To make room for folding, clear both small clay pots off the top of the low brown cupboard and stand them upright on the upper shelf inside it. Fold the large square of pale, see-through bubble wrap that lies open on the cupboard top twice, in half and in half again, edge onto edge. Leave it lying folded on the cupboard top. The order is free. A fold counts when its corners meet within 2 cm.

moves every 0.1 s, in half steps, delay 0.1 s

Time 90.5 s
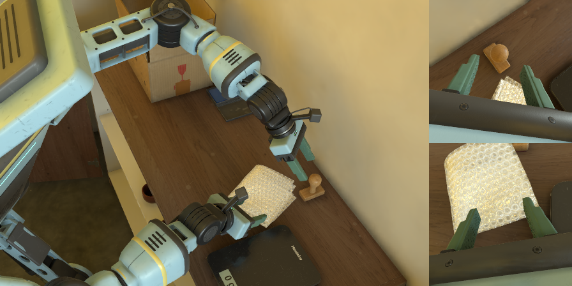C548 R531756429561556556567500426062e438719350 L565736446553582479462501408060e479672507

hold
L507510498
L516520495
L524532491e515506473
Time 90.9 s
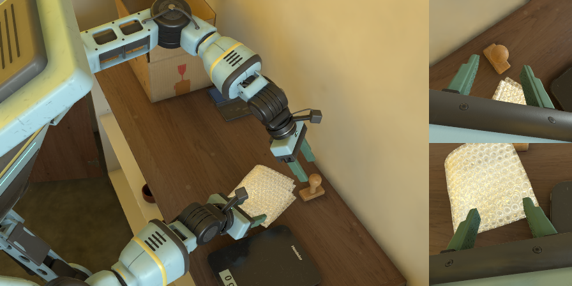C548 R531756429561556556567500426062e438719350 L566737445553582479462501408060e480672506

L528540490
L528542490
L526542492
L522532490
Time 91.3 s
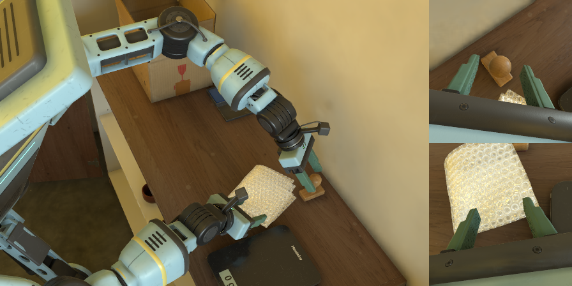C548 R531756429561556556567500426062e437719350 L571746443553582479462500408060e483675500

L516524495
L509512497
hold
hold
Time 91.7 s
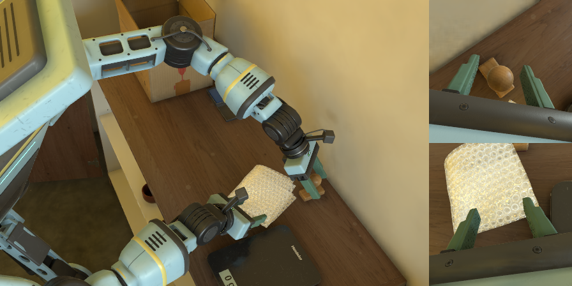C548 R531756429561556556567500426062e437719350 L574750442553582479462500408060e485679496

L500500500500500500460
L500500500500500500460
L500500500500500500460
L500500500500500500469
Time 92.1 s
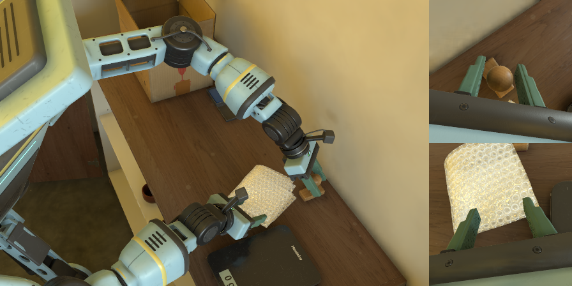C548 R531756429561556556567500426062e437719350 L574750442553582479462500408036e485679495

hold
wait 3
L500488500
L502474501
L504458501
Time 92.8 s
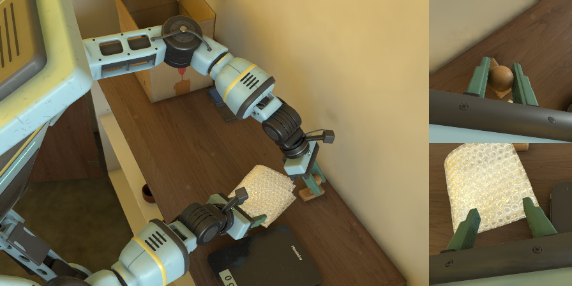C548 R531756429561556556567500426062e437719350 L574749442553582479462501408030e485679496

L504448501
L502442501e496468507
L494446500
L479458501
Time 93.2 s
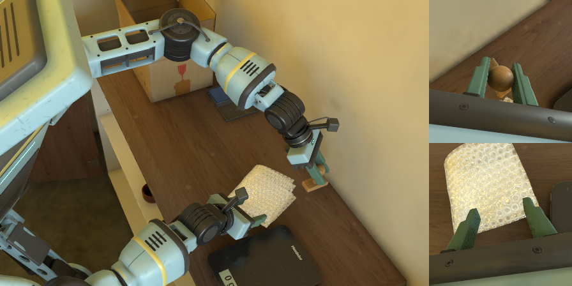C548 R531756429561556556567500426062e437719350 L575738442553582479462500408030e485674497

L465470503
L463486505
L469496505
L482502503
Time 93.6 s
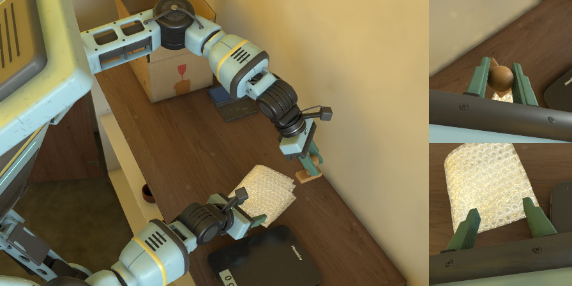C548 R531756429561556556567500426062e437719350 L569731443553582479462501408030e481670503

hold
L500500500
hold
L500502500
L500514500
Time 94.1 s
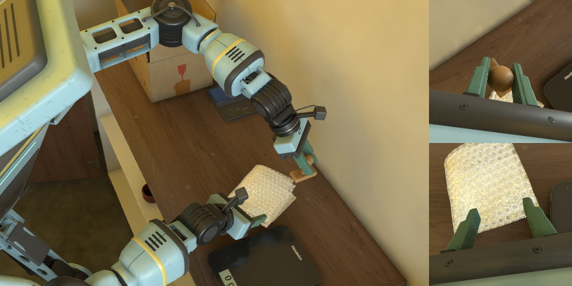C548 R531756429561556556567500426062e437719350 L566732443553582479462501408030e480670505

L500526500
L501534498499500502500
L501536496498500506500
L501534496496500507500
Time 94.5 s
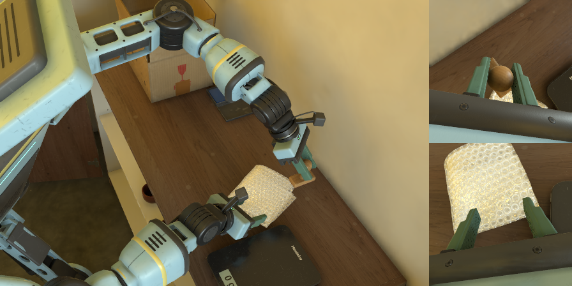C548 R531756429561556556567500426062e437719350 L566737443552583478462500408030e481672504

L501530496495500509500
L503522497495500509500
L504516499496500511500
L504512501496500511500
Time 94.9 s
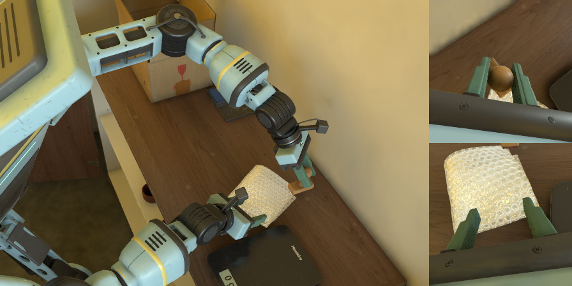C548 R531756429561556556567500426062e437719350 L567743442547585475462494408030e482675502

L504512501494500511500
L504512501494500511500e506504487
L504512501494500511500
L504510499494500511500
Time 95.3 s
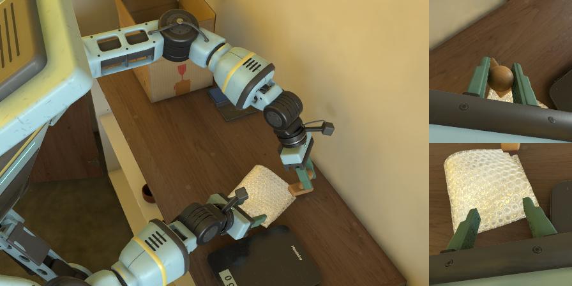C548 R531756429561556556567500426062e437719350 L568746442539588472463487408030e484677499

L502512501496500511500
L503510499496500511500
L503510499495500509500
L502504501496500505500
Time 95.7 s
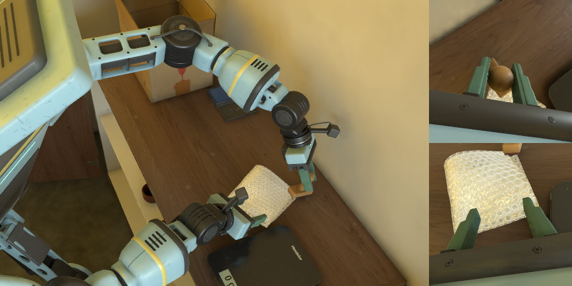C548 R531756429561556556567500426062e437719350 L568748442532590469464481409030e485679496

hold
hold
hold
L499496502503500497500
L497492503505500491500
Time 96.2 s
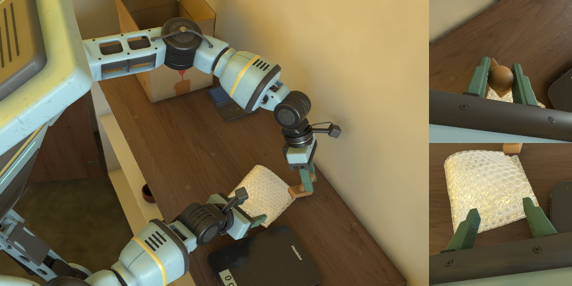C548 R531756429561556556567500426062e437719350 L568748442530590468464480409030e486680495

L492488506506500487500
L489488507507500485500
L489492509507500485500
L488498511504500487500
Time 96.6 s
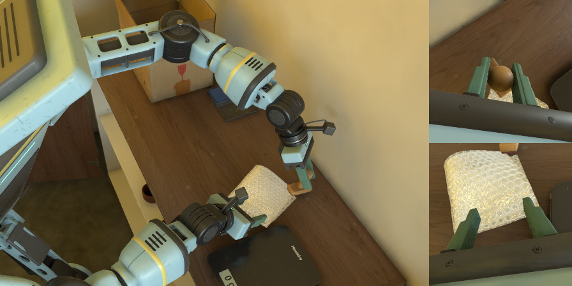C548 R531756429561556556567500426062e437719350 L567746443538588472463487408030e484677499

L489506507503500490500
L495512503502500494500
L498510499
hold
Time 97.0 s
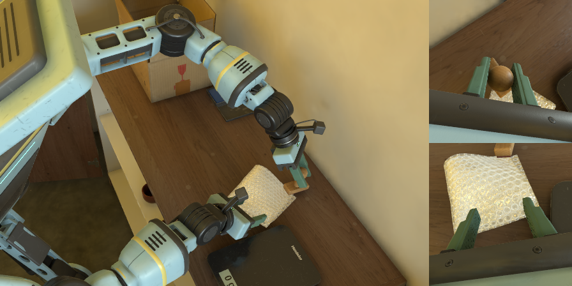C548 R531756429561556556567500426062e437719350 L565747445545586475462492408030e482676503

hold
L499498502
R501500498e503504497 Le500496500
Re507514492 L502498501e501502503
Re508522488 Le500514506
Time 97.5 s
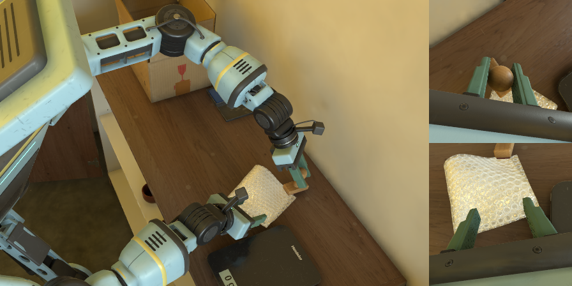C548 R531756429561556556567500426062e438719350 L565747445545586475462492408030e482676503

Re510526489 L500500500e499518508
R500502500e508522490 L500500500e499516508
Re506516494 L500502500e499514504
hold
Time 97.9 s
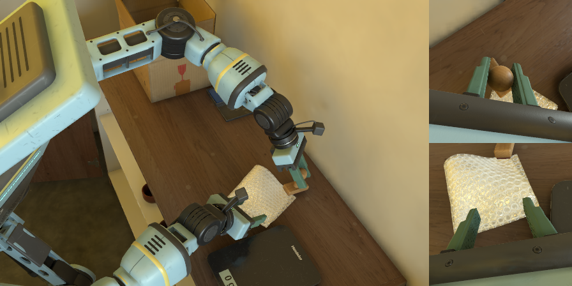C548 R531756429561556556567500426062e439724348 L565748445545586475462492408030e482679505

L500500500
hold
L500502500
hold
hold
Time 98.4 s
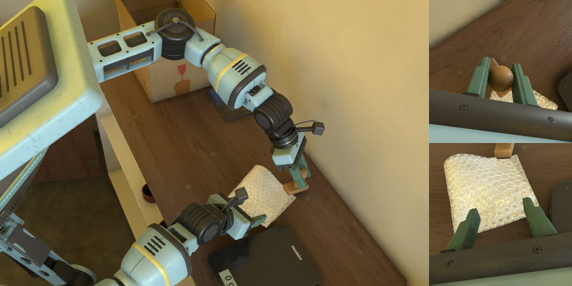C548 R531756429561556556567500426062e439725347 L565747445545586475462492408030e481680505

R500492500
R500482500
R503474499
R500474500
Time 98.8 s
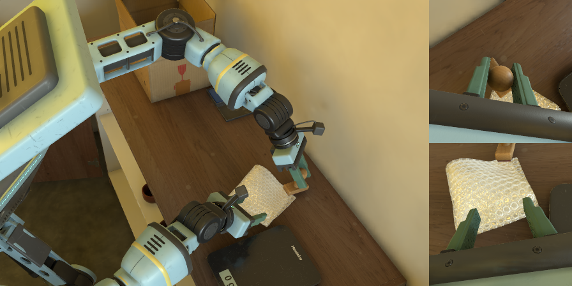C548 R531754429561556556567500426062e440724347 L565747445545586475462492408030e482680505

R500482500e509482490
Re513474485
R500500500e515470486
Re514470488
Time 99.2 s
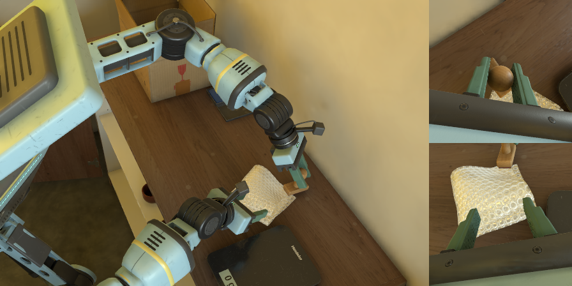C548 R531751429561556556567500426062e442720345 L565748445545586475462492408030e482680505

R499498502500498500488e514468490
R502490501e511470491
R503480503500498500500e510472495
R506480513503494499500e506480506
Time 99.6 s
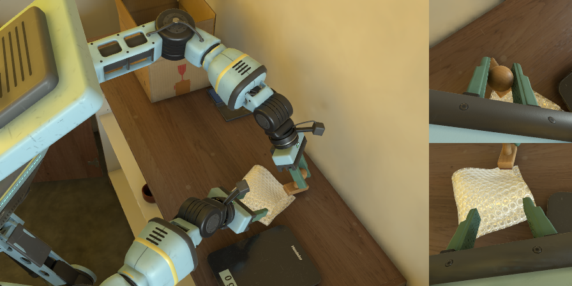C548 R532749429561556556568500426062e445714343 L565748445545586475462492408030e482680505

R510486520504490495500e505488518
R515494520504490495500
R513496517504490495500
R508498509
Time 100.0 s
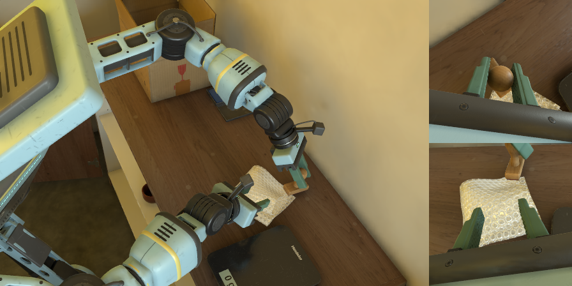C548 R534747433559553561573500431050e446711346 L565747445545586475462492408030e482680505

R501500504
hold
hold
R501508498502502501500
R501514496502504501500
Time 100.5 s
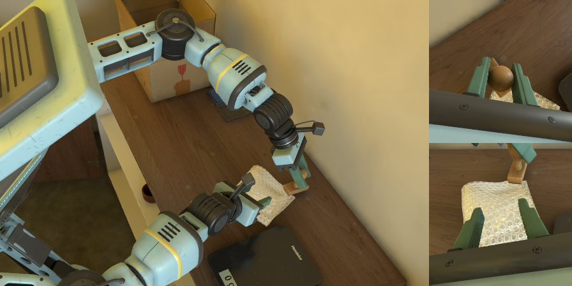C548 R534747434558552563574499432050e446711348 L565747445545586475462492408030e482680505

R500518494500506500500
R499516496500506500500
R501510498500504500500 L500498500
L502498501499500504500
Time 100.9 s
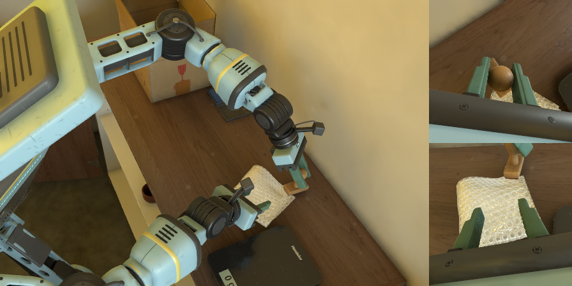C548 R534750433560552561571500430050e445713347 L565748445545586475462492408030e482680505

R500500500 L502496501498500506500
L503496499498500506500
L503494499496500505500
L501496498496500505500
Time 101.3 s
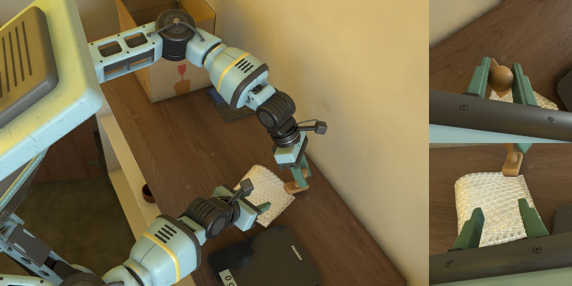C548 R535750433561552560571500429050e445713347 L565747445542587474463490408030e482680504

L500496500498500506500
L502496501498500506500
L502496501
L502496501499500504500
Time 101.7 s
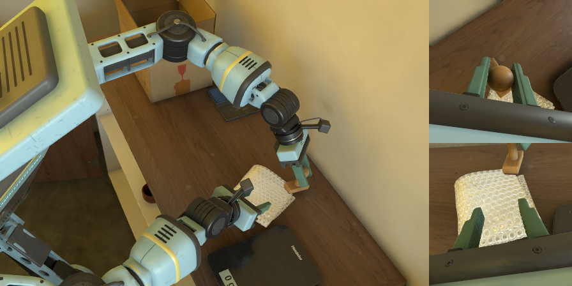C548 R534750433561552560571500429050e445713347 L565746445538588472463487408030e482681503

R500502500500502500500 L503496499
R499502497500504500500 L501498496
R499502497500504500500 L501500496
R499502496500504500500 L501500496
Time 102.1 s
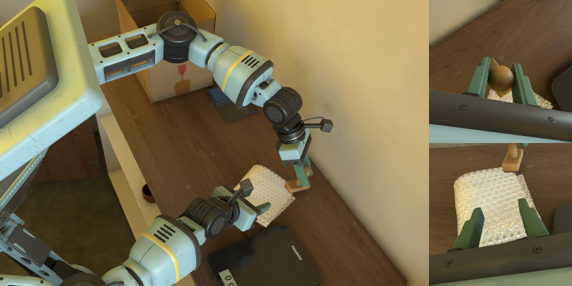C548 R534751432562552560570500428050e445713347 L566745445537588471463486408030e483681503

R499502497500504500500 L502500494
R499502497500504500500 L502500494
R499502497500504500500 L501500496
L501500496
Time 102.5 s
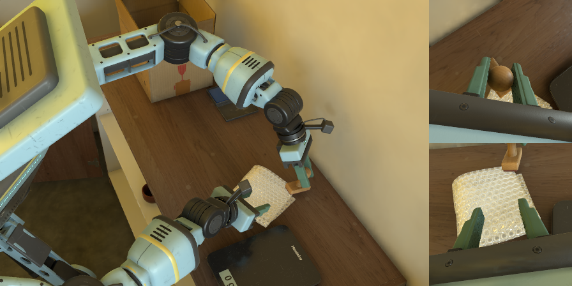C548 R534751432563552558567500426050e444714347 L566745444537588471463486408030e483681502

R501502498500504500500 L501500496
R501502496500504500500 L501500496
R499502497500504500500 L501500496
R499502497500504500500 L499500496
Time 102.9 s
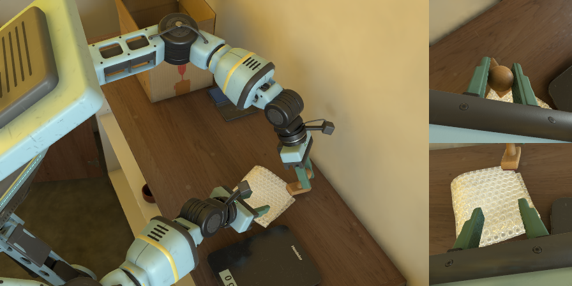C548 R534751431565552556565500424050e444715346 L566746443537588471463486408030e484681501

L499500496
hold
hold
hold
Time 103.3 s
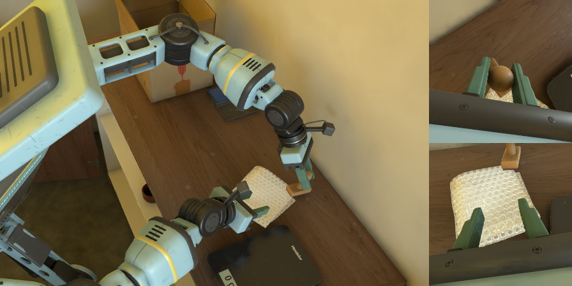C548 R534752431566552555564500423050e444716346 L566746442537588471463486408030e484681501

R501504498500502500500
R499506497500504500500
R499508497
R501510498500502500500
R501514498
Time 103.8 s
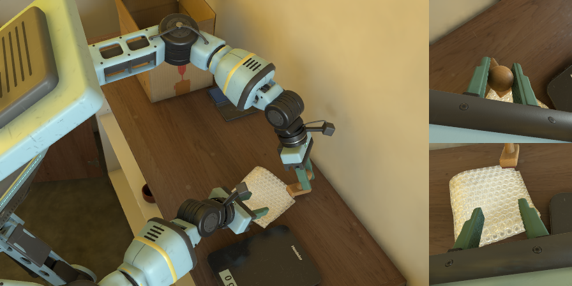C548 R534753430567552554563500422050e443717346 L566746442537588471463486408030e484681501

R500514500
R500514500
R500512500
hold
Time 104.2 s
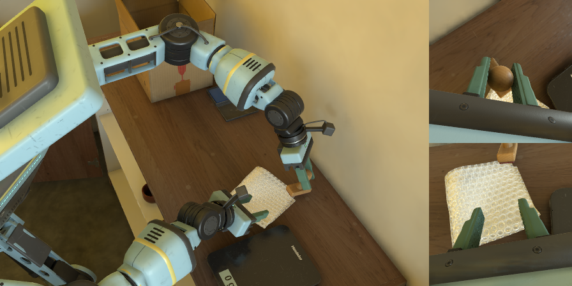C548 R534755430567551554562500422050e443718347 L566746442537588471463486408030e484681501

R501506498
hold
hold
L500504500
L499506497501500498500
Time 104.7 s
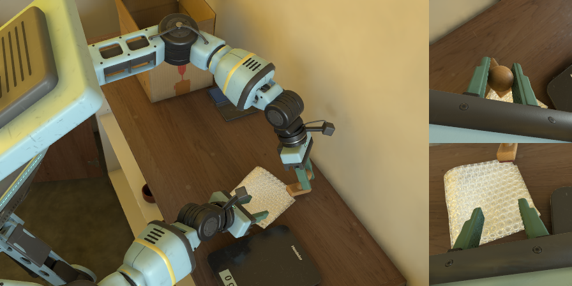C548 R534756430567551554563500422050e443718347 L566746442537588471463486408030e484681501

L499508496501500496500
L499506496
L499506496501500498500
L499504496
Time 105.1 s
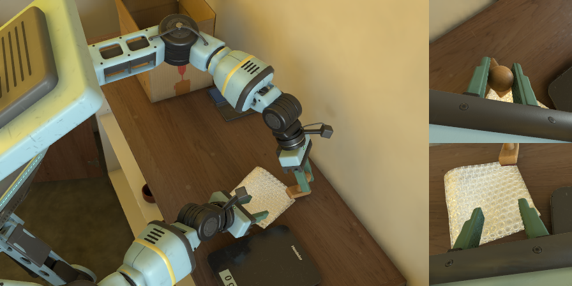C548 R534756430567551554563500422050e443719347 L566747441539588472463487408030e484681501

L499504497501500498500
L499504497
hold
hold
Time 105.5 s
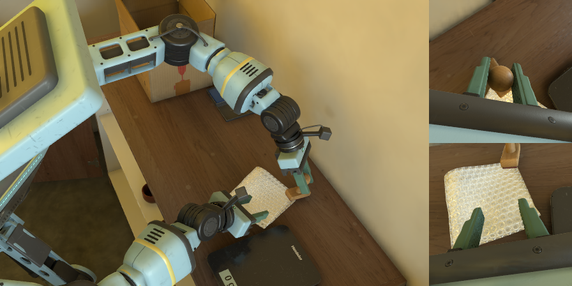C548 R534756430567551554563500422050e443719347 L566748441540587472463488408030e484681501

hold
R500500500 L502496501499500502500
R500496500 L504492501499500504500
R501490498 L506490500499500504500
R501486498 L504492499499500504500
